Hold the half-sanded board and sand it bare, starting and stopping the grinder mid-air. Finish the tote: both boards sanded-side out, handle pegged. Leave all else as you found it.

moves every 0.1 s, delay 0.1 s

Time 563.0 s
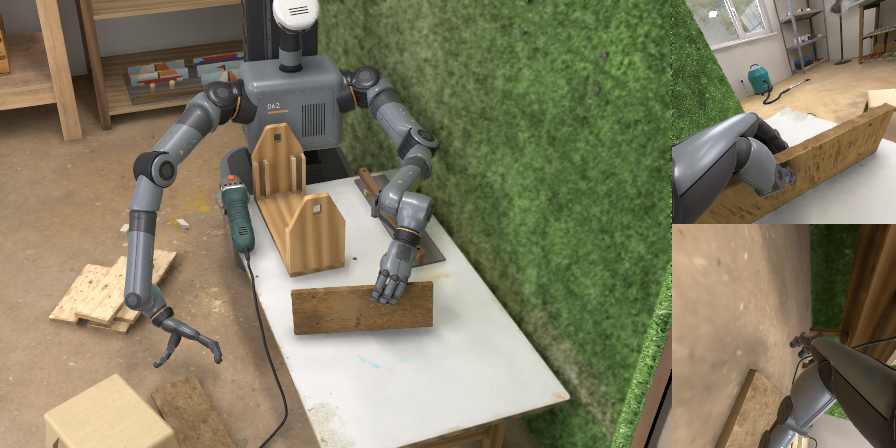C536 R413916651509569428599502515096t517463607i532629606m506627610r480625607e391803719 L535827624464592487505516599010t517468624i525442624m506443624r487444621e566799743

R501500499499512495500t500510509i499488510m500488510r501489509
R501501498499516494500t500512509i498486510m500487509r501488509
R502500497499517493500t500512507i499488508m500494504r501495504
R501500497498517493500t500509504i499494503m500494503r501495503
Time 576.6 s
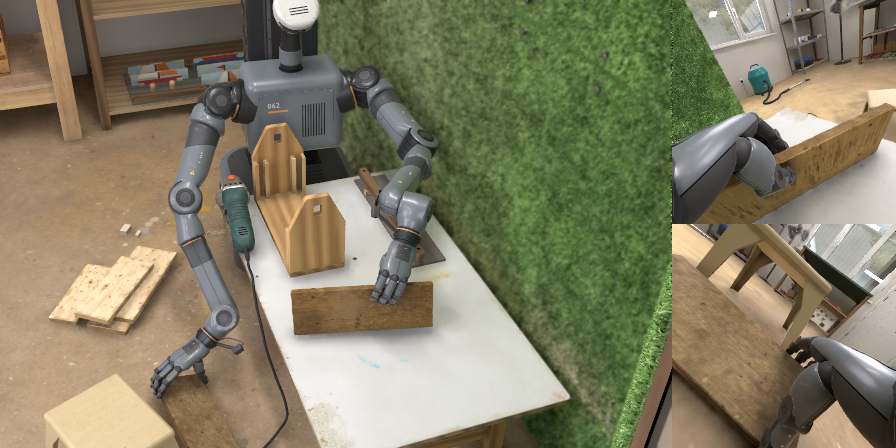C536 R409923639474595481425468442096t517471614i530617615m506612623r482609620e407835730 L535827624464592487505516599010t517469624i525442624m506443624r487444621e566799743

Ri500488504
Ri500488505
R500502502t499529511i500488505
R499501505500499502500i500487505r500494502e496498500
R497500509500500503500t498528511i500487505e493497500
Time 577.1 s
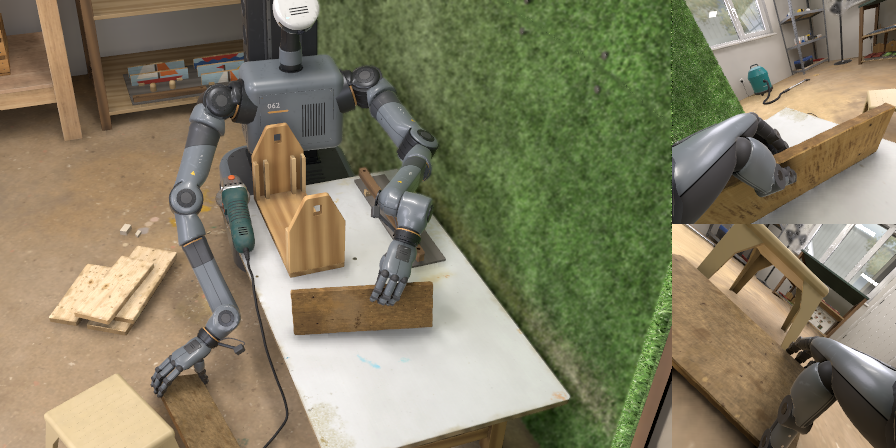C536 R409923639473594480426466442096t517471614i530617616m506612623r482609620e407835730 L535827624464592487505516599010t517469624i525442624m506443624r487444621e566799743

R496500511i500488505r500496501
R495501511500500502500i500488504r500498501
R494501511501500503500i500488504
R494500512i501488504r500497501
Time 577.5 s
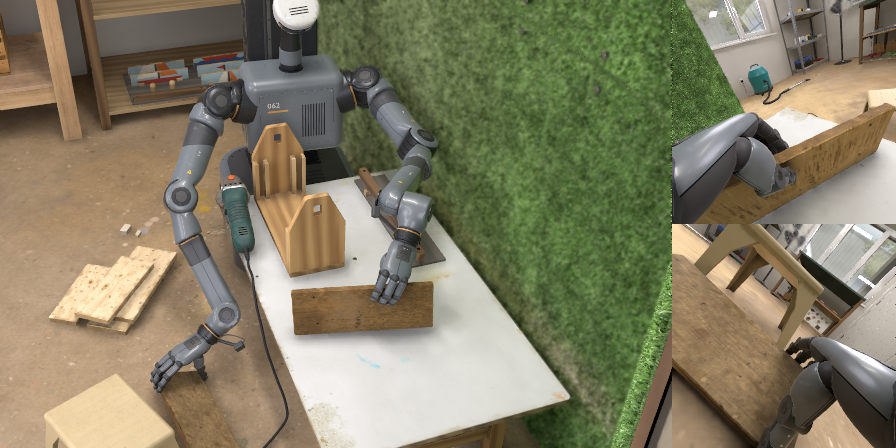C536 R408922643471594480426465442096t518471614i530616616m506612624r482609620e403834730 L535827624464592487505516599010t517469624i525442624m506443624r487444621e566799743

R493500515500500503500i501489504r500497501
R491500520500501503500t496527510i501492503m500480503r500497501
R489500524i502496502m500479503r500495501
R488500526500500502500t499534510i500493502m500483502r500499500
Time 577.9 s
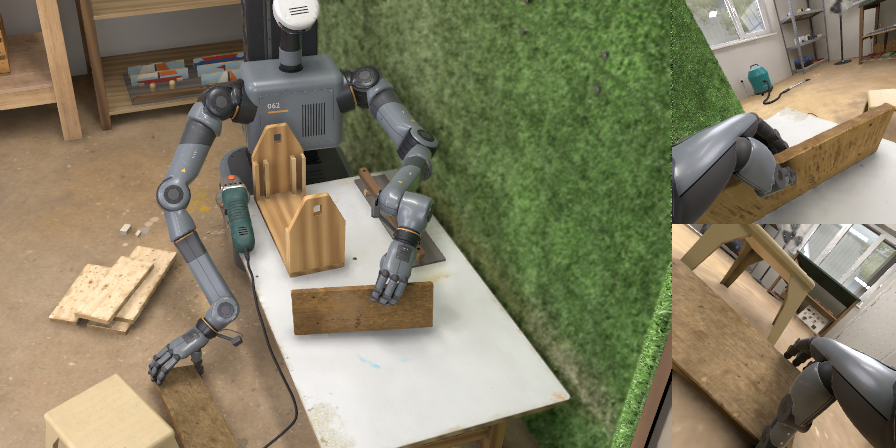C536 R405922650468593482426464443096t515485621i529607619m506601626r482607621e398833732 L535827624464592487505516599010t517469624i525442624m506443624r487444621e566799743

R488499526500500502500t503535501i499482507m500487498r500494502
R488498526t503533501i499480507m500488497r500494501
R492498517t502533496i498476505m500481496
R496499507500500501500t501519496i499483501m500486498
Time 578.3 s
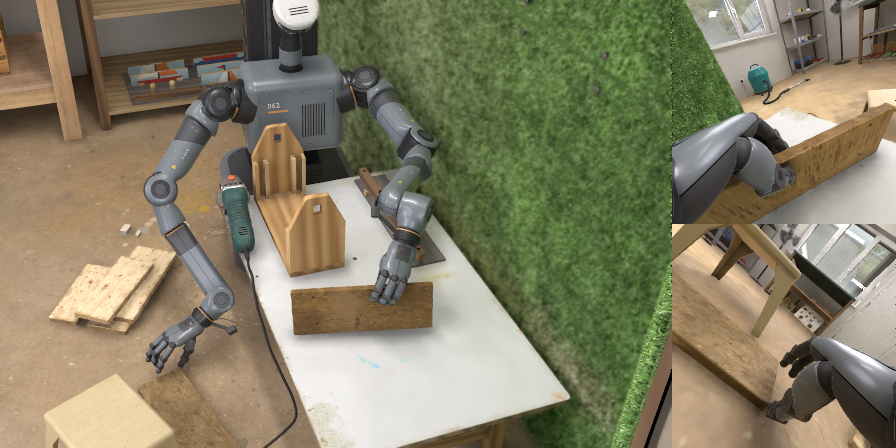C536 R399922660467593482427462443047t517523626i527590626m506583624r483601622e389832738 L535827624464592487505516599010t517469624i525442624m506443624r487444621e566799743

Rt502524488i498473494m500475497r500498500e501498497
R500500500t499494501i501513498m500502502r500501499
Rt499491502i501514499m500502502r500498499
Ri501512501m500502502r500498499
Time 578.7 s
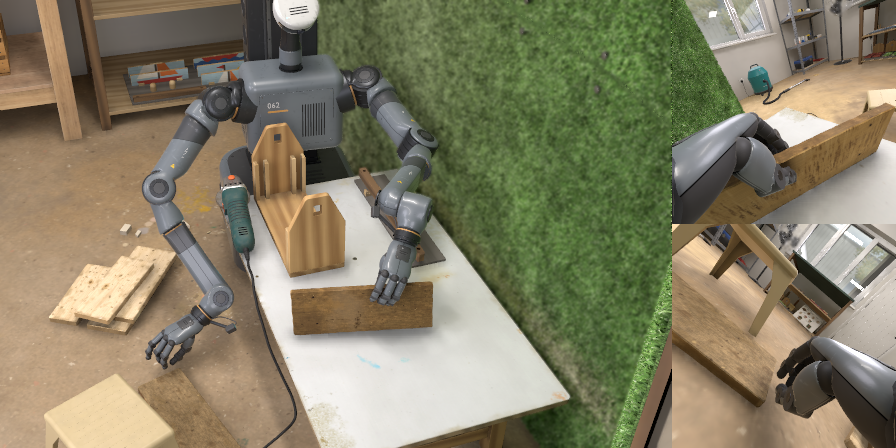C536 R399921661466592482427462443017t518539620i526577625m506568623r483599622e387831738 L535827624464592487505516599010t517469624i525442624m506443624r487444621e566798743

Rt499497502i500497500m500496501r500496500
Ri500496500r500495500
Ri500496499m500495500r500495500
Rt500503500i500495500m500495500r500495500
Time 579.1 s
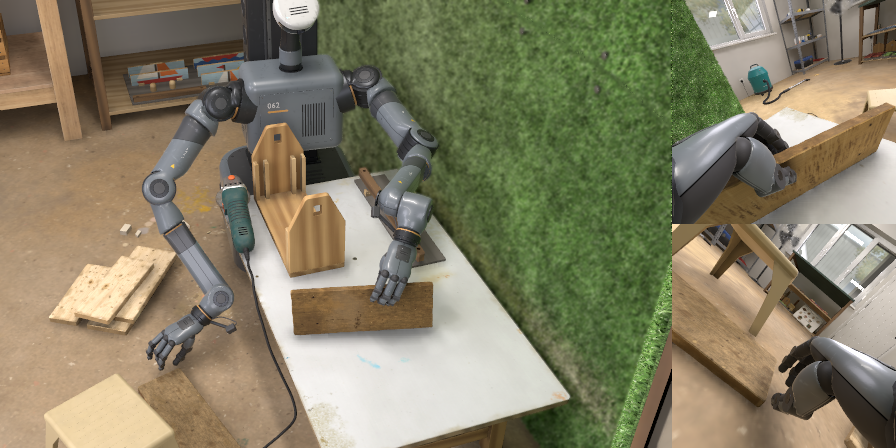C536 R399922661466592482427462443026t517532624i527582625m506567625r483594621e387831738 L535827624464592487505516599010t517469624i525442624m506443624r487444621e566799743

Rt500504500m500495500r500495500
Ri500495500m500495500r500495500
Rt500504500i499495500m500495500r500495500
Rt500504500i499494500m500494500r500495500
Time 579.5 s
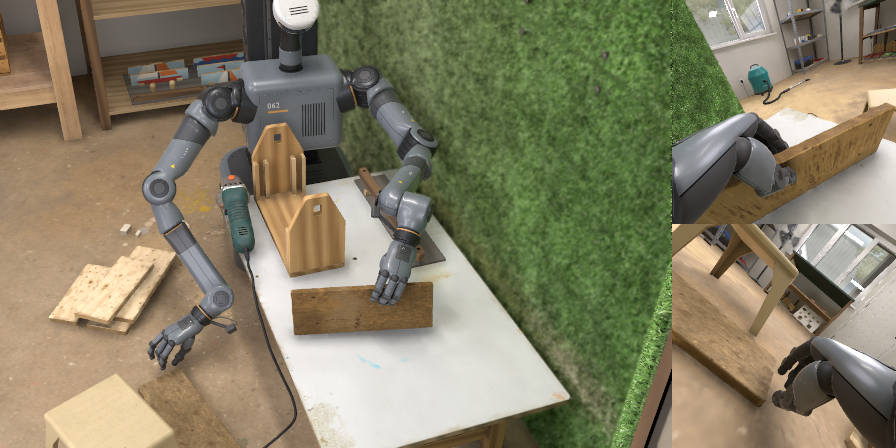C536 R399922661466592482427462443016t517535624i526576625m506561625r484588621e387831738 L535827624464592487505516599010t517469624i525442624m506443624r487444621e566799743

Rt500505500i500495500m500494500r500495500
Rt500505500i499494500m500494500r500495500
Ri499494500m500495500r500495500
Ri499494500r500495500
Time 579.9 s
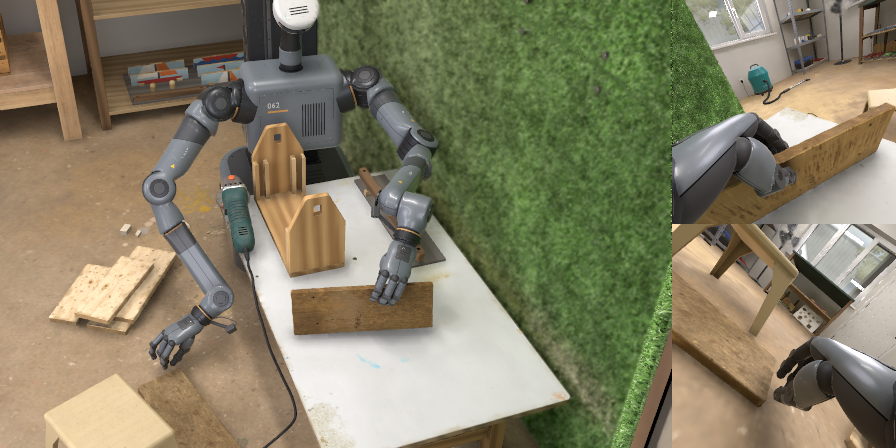C536 R399922661466592482427462443004t517541624i526569625m506554625r484582621e387831738 L535827624464592487505516599010t517469624i525442624m506443624r487444621e566799743

R499496494501500497500i499494500r500495500
R499492485504500493500i499494499r500495500
R499492478506501490500i499494499r500495500
R500497475508501488500i499494500r500495500
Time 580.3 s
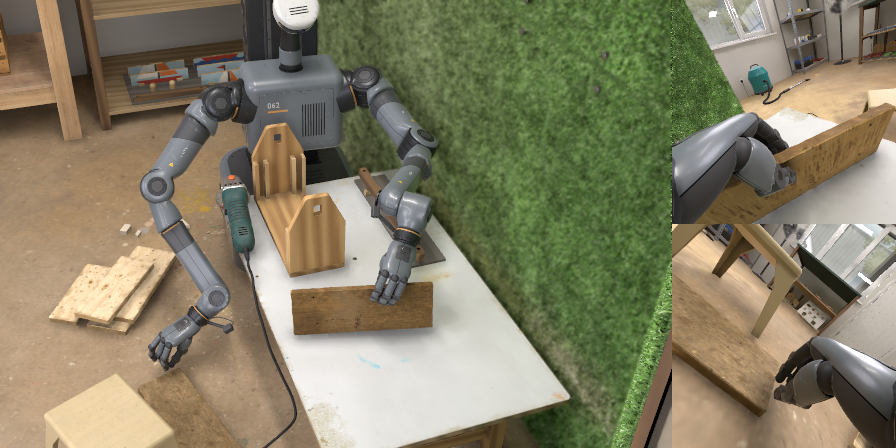C536 R399920657472595485425469442000t517541624i525561625m506552625r485576621e387829737 L535827624464592487505516599010t517469624i525442624m506443624r487444621e566799743

R499501473508501487500r500495500
R499502472508500487500i500496500r500495500
R499502473508500487500i499494499r500495500
R499502473507501487500t501507498i500496499m500498499r501493500
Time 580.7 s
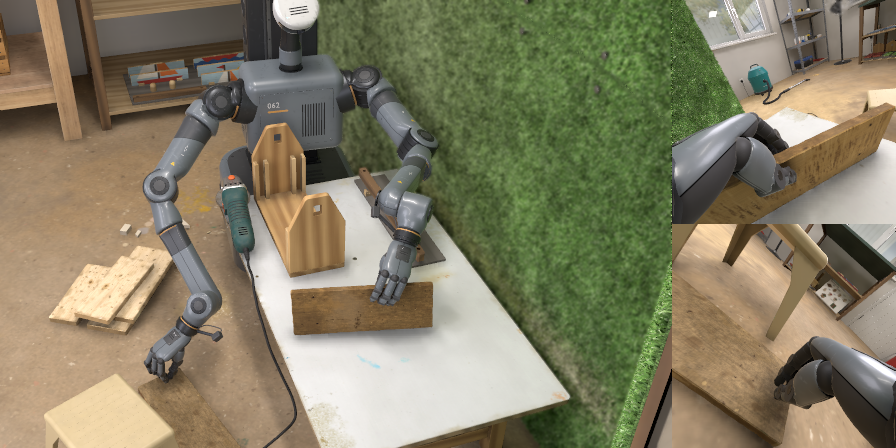C536 R399921646491600498420491440000t517541624i524556625m506552625r485570621e390827733 L535827624464592487505516599010t517469624i525442624m506443624r487444621e566799743

R500501480505501490500t502519493i499491497m500494497r501489500
R500500491t502518493r501485500
Rt501509496i500496498m500497498r501487500
R500500500t501502499i500499499m500499499
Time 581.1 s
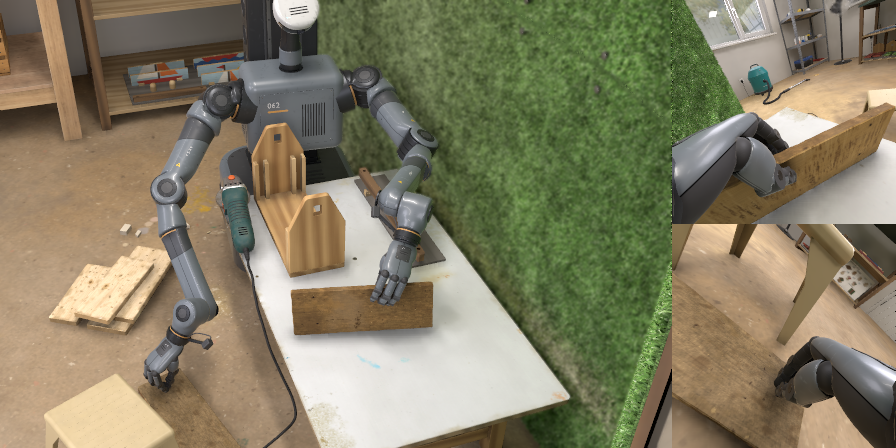C536 R400921639502600504419504441000t517545623i524554625m506551625r487557621e396827728 L535827624464592487505516599010t517469624i525442624m506443624r487444621e566799743

Rt500500499i500500499
Rt500502499
Rt499492502i501508502m500509502r499509502
Rt497463503i504538501m500541503r496541502
Rt495430490i506561491m500571490r494565492
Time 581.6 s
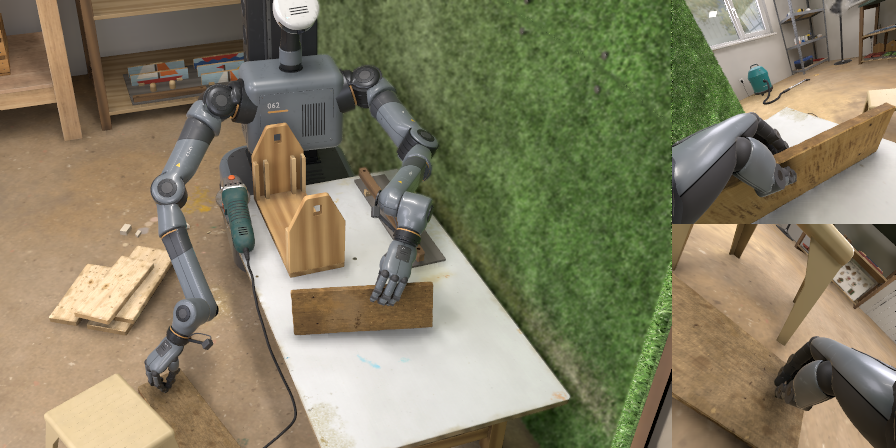C536 R400921639502600504419504441000t517543623i524556624m506553625r487553622e396827728 L535827624464592487505516599010t517469624i525442624m506443624r487444621e566799743

Rt502436486i506563481m500568480r494566481
Rt504456483
Rt504478486
Ri501506495r499507495
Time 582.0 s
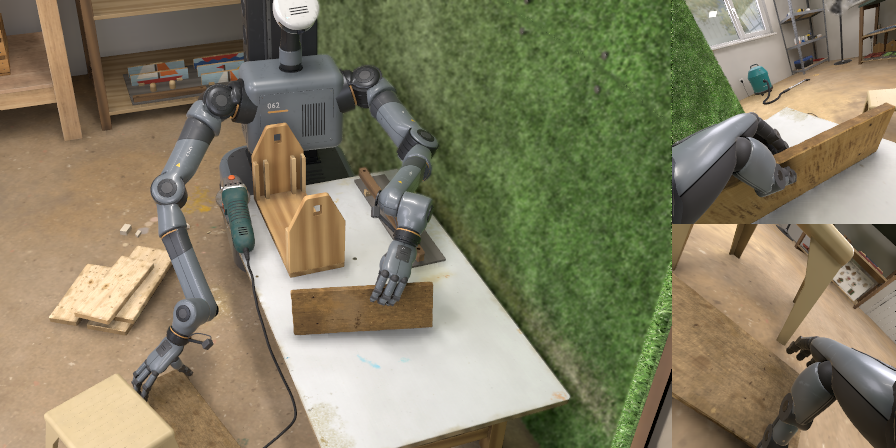C536 R400921639502600504419504441096t516476617i531624611m506627611r480624609e396827728 L535827624464592487505516599010t517469624i525442624m506443624r487444621e566799743

hold
Rt500501500i500499501m500500501r500500501
R500503500t500501500i500498502m500497502r501495504
R501507500t500506504i500496502m500498501
